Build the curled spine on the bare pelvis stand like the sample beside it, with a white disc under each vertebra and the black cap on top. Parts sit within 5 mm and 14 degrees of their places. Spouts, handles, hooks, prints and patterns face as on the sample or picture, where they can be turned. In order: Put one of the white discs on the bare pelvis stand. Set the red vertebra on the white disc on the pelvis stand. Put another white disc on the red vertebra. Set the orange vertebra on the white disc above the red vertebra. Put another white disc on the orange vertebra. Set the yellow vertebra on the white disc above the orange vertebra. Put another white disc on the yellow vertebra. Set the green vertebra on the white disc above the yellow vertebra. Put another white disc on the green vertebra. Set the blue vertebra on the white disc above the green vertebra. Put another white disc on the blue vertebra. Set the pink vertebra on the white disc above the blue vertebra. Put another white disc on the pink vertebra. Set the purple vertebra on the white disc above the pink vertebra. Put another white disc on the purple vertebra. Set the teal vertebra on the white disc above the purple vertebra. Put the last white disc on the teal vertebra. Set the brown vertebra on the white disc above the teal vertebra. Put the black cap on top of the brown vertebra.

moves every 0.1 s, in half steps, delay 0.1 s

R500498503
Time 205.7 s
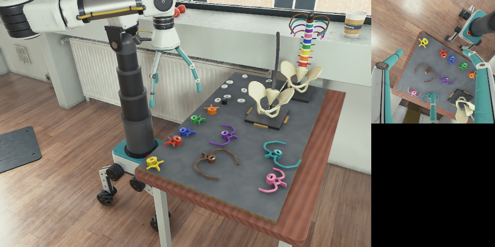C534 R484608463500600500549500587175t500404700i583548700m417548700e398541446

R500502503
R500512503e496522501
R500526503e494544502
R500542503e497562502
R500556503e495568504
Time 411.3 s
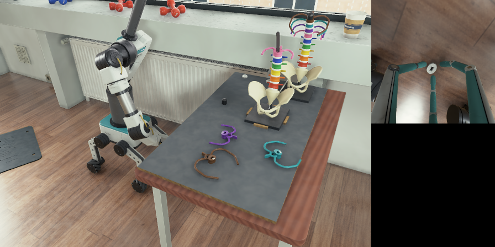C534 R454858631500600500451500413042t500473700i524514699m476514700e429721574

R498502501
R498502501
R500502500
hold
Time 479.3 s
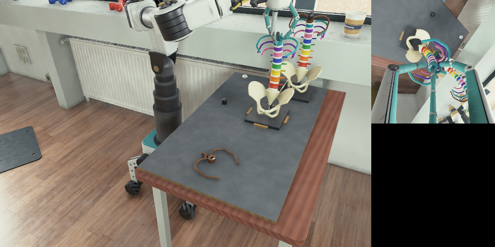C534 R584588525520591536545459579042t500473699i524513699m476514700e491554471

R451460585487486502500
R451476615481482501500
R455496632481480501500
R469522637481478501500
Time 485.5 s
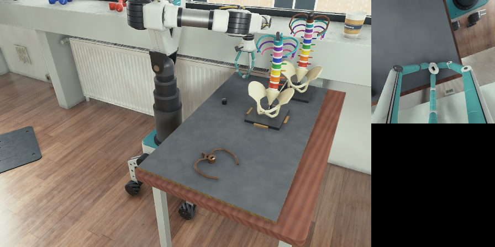C534 R576672626500600500484500599027t500481700i517510700m482510700e547578544

hold
R498488501
R499476498
R500452493502496499500
R500430483502494499500
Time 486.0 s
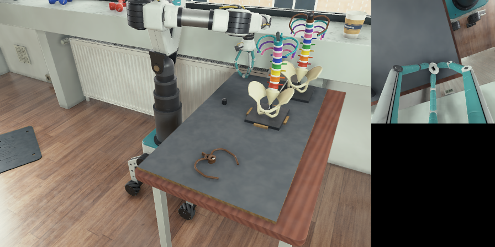C534 R575671626500600500484500599027t500481700i517510699m482510699e547577544

R497410462505486496500
R495398442506478495500
R493392423510472493500i496499499
R493390413510470493500
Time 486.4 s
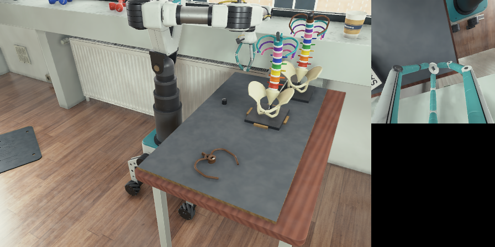C534 R575657621501600503477498597027t500481700i517510699m482510699e546570536

R493392409511468492500
R494394408511466492500
R495396405510466490500
R495398405510466490500
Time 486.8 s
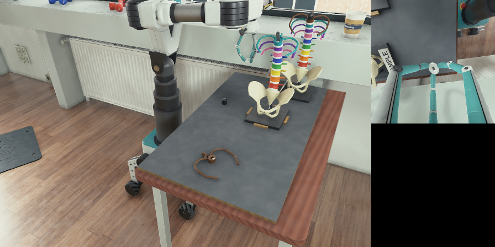C534 R575639606506599510459493591027t500481700i517510699m482510699e539561516

R495400405509466488500
R495400405509464488500
R495400405508464487500
R496402404508464487500
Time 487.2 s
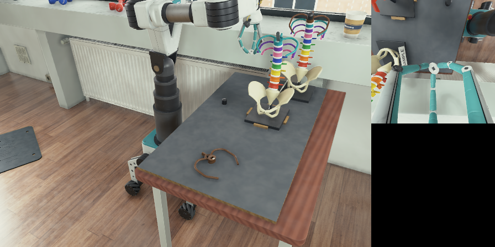C534 R574622590510598517441491580027t500481700i517510699m482510699e527556498

R495404402508466487500
R497406401508466484500
R498406400508466484500
R497408398507464482500
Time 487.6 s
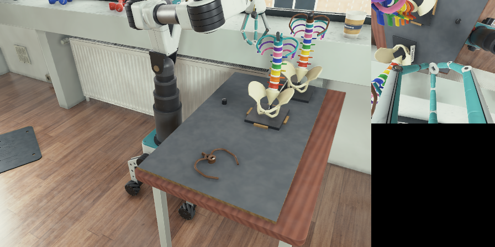C534 R574606573513596525425493566027t500481700i517510699m482510699e513554485

R500412396507464482500
R501416393506464481500
R503420389506464478500
R504424388506464478500
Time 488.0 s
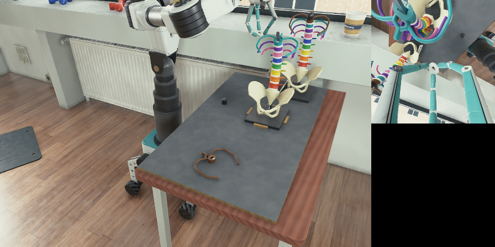C534 R574590555518593533413499549027t500481700i517510699m482510699e500555476

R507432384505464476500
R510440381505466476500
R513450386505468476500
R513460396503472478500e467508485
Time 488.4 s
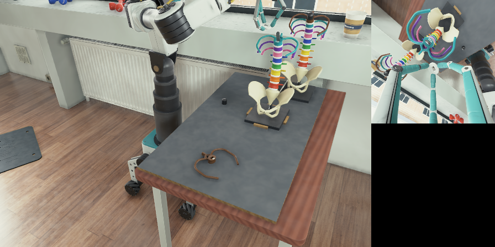C534 R576578536522589540405510530027t500481700i517510699m482510699e491557471

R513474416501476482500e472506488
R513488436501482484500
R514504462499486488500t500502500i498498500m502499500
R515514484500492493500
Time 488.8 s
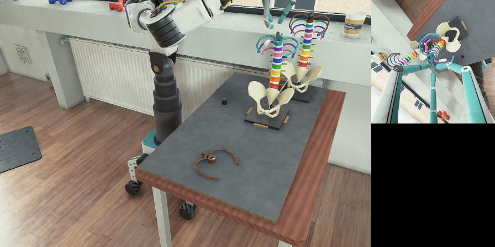C534 R578573520526585546403521516020t500483699i514509698m486509698e486558469

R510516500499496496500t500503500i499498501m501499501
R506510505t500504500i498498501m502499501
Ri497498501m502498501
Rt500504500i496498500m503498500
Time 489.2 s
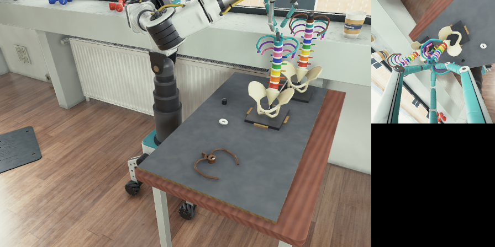C534 R580575517527584547404524512015t500487699i512507699m487508699e486560468

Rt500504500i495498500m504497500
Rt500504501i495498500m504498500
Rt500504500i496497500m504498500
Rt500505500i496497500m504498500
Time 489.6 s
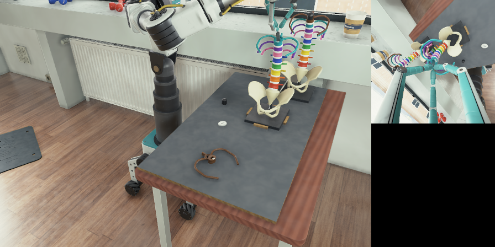C534 R580576517527584547404524512004t500492699i506504700m492505699e486560468

R497498502t500496500i504502500m498501500
R493506498498500501500t500490500i509505499m492504500
R485518493497500502500t500485500i513507500m488507500
R474538485492502506500t500484500i515508500m486508500
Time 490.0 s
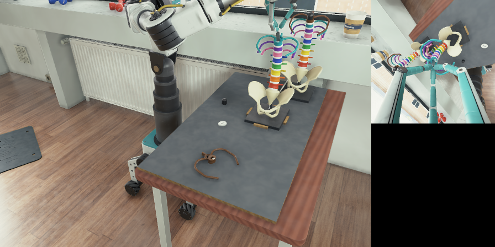C534 R580576517527584547404524512009t500489700i509505700m491505699e485560468

R461558477489504508500i510506500m490506500
R446580470484506512500
R433596470481506514500
R429608475479506515500
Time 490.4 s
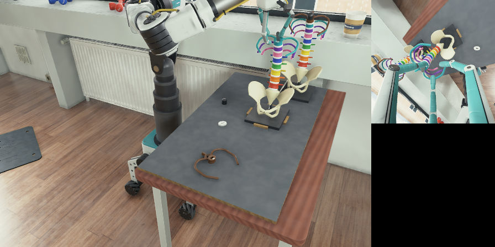C534 R574585513524588541403521513041t500473700i523513700m477513700e480563466

R428616483479506515500
R430618492479504515500
R430620499479504515500
R432620505481506514500
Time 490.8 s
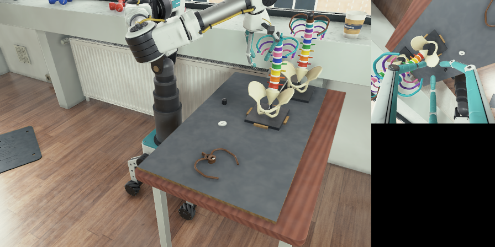C534 R562605508518594530402514514042t500473700i524514700m476514700e469568463

R433622510481506514500e454524494
R434624511481506514500
R435624513479504513500
R437624516479504513500
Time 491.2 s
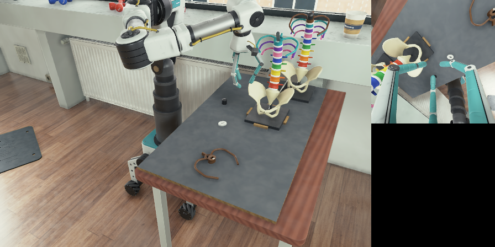C534 R550626508511598518402508516042t500473700i524514700m476514700e462572462

R437622516479506513500
R443616517481506511500
R451608514484504509500
R462590513488502507500
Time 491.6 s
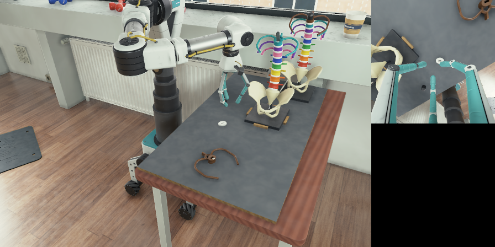C534 R539648509504600506402502519042t500473700i524514700m476514700e459578462

R473574510492502506500
R485552506
R491534504e496506501
R497516502
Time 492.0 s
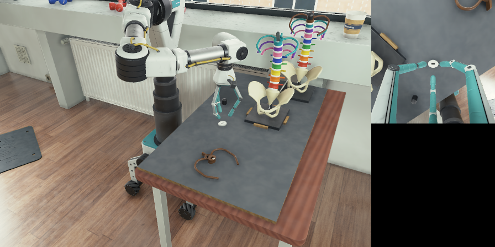C534 R533662511500600501402500520042t500473700i524514700m476514700e459583463

hold
hold
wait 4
R502496503
hold
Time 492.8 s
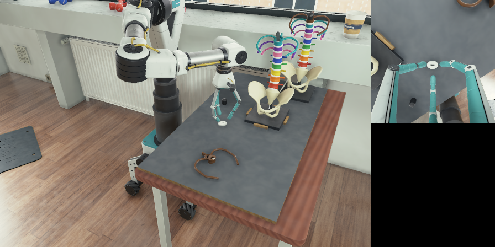C534 R533664511500600501402500520042t500473700i524514700m476514700e459583463

hold
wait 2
R500504503
R501512502
R501524502
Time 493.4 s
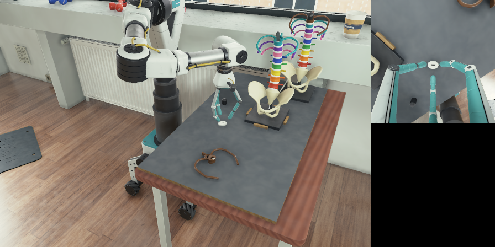C534 R534664511500600501402500520042t500473700i524514700m476514700e459583463

R501530502
R500530503497502500500
R500526503
R500518503
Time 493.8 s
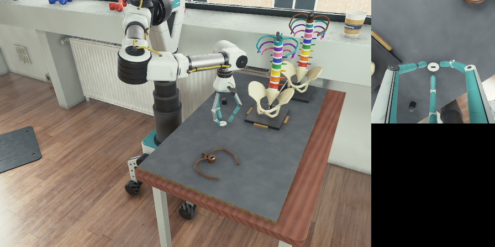C534 R534669510500600500402500520042t500473700i524514700m476514700e460584463

R500510503500500500500
R500504503
hold
hold
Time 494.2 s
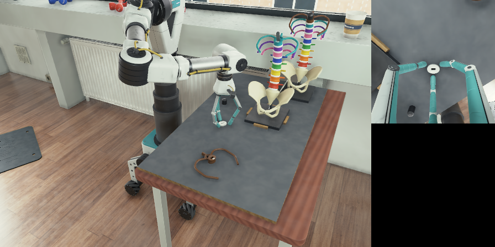C534 R534672510500600500402500521042t500473700i524514700m476514700e460586464

hold
hold
Rt500506500i496497500m505497500
hold
Rt500506500i496497500
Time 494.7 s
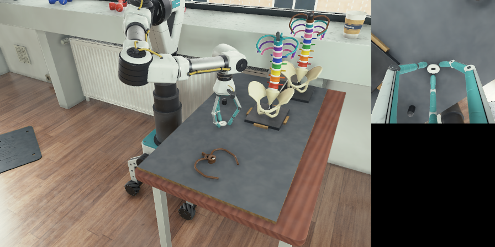C534 R534672511500600500402500521036t500476700i522512700m479512700e460586464

Rt500506500i495498500m505497500
Rt500506500i495498500
Rt500501500i499500500m505497500
Rt500503498i496497498m505497498
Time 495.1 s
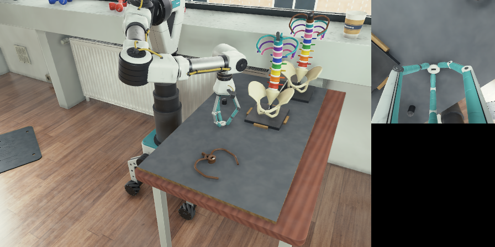C534 R534672511500600500402500521027t500482700i518511700m482510700e460586464

hold
Rm504498498
hold
Rt500503500
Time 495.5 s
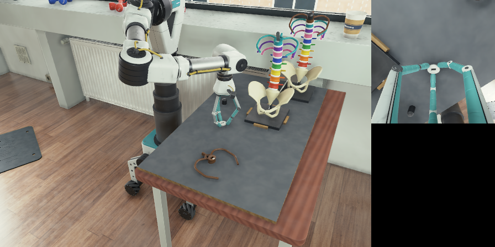C534 R534672511500600500402500521027t500482699i518510699m483510699e460586464

hold
hold
hold
hold
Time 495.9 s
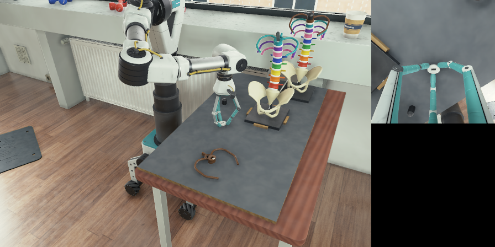C534 R534672511500600500402500521027t500482700i518510699m483510699e460586464

R500488503
R500474503
R504448502502502499500
R508424501503504498500
R519398499508512497500
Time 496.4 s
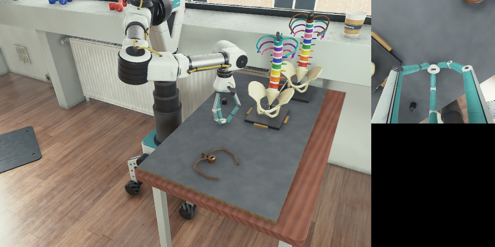C534 R534667511500600500402500521027t500482700i518510699m483510699e460585463

R528380497511518495500
R539370496515526494500i495499499m504497499e494458495
R545368497518528491500
R549368496520530493500
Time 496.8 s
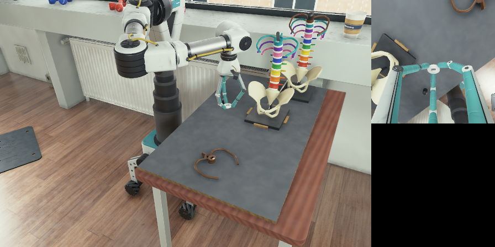C534 R541645510505600508406502534027t500482700i518511699m482510700e459577462

R550368498522530493500
R552368497522532493500
R553368498524532495500
R553370498524532495500i497497499m505498499
